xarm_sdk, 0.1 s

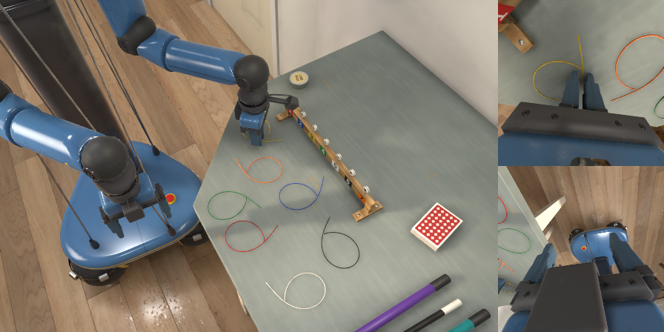R 515 99 887, 0 0 -100, 0 -100 0, 94. L 370 421 812, -1 -1 -100, 79 -62 0, 13. Camera 1013 194 1676, -55 17 -82, 40 91 -8
right.set_servo_cartesian([514.5, 99.1, 887.2, 180.0, 0.0, 0.0])
right.set_gripper_position(850)
left.set_servo_cartesian([369.6, 421.3, 812.3, 180.0, 0.8, 51.8])
left.set_gripper_position(114)

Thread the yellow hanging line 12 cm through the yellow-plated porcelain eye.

right.set_servo_cartesian([514.8, 99.5, 887.0, 180.0, 0.0, 0.0])
left.set_servo_cartesian([371.2, 423.3, 810.9, 180.0, 0.8, 52.5])
